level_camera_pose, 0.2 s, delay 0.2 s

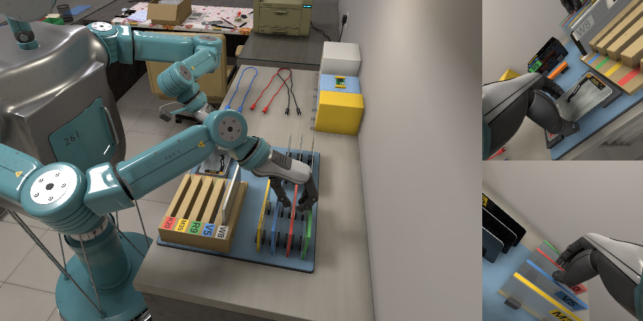R 106 503 457, 17 98 -3, 96 -17 -21, 13, tips 15 33 124, 21 61 126, 4 61 125. L -61 564 697, 1 100 -1, -98 1 21, 65, tips 15 -8 124, 21 -88 125, 4 -88 125. Base. Camera 586, 0 65 76, 100 0 0
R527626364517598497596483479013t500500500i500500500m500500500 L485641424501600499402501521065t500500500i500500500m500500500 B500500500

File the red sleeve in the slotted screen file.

R527626364517598497596483479000t504524491i500487495m501487495 L485641424500600499402501521050t501490500i500507500m500504500
